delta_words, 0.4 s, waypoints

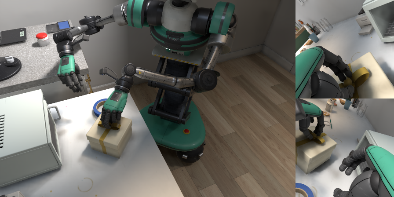R -293 653 750, 29 94 -20, -1 -20 -98, 33, tips 15 23 124, 23 71 125, 7 71 125, -10 40 66, -22 39 60. L -155 704 587, -16 95 -27, 33 31 89, 14, tips 15 -31 124, 23 -60 126, 6 -60 125, -10 -43 56, -22 -42 50. Camera 827, 0 70 72, 100 0 0

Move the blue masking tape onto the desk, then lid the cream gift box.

R right 0t500500500i500499500m500499500r500500499l500500500 L up 8 tipaway 0 open 6t500503500i500496500m500497500r500500500l500500500
